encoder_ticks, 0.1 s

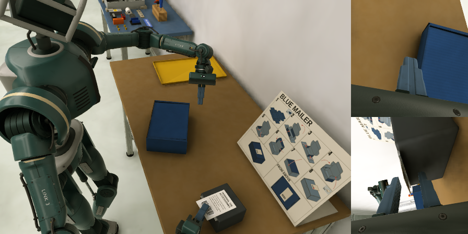R joints 21 43 -30 65 -36 58 -17, 534 -253 921, 48 87 -9, -4 -8 -100, 30. L joints 71 47 -69 80 -73 78 -64, 529 193 1033, -2 -57 -82, -100 3 0, 0. Torso joints 478. Base. Camera 414 -753 1763, 1 75 -66, 100 2 4
2289,2535,1706,2787,1641,2709,1856,30,2855,2585,1261,2958,1221,2938,1317,0,478,0,0,2048

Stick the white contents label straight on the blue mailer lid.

2291,2534,1705,2783,1640,2712,1855,0,2855,2585,1261,2957,1221,2938,1317,0,478,0,0,2048
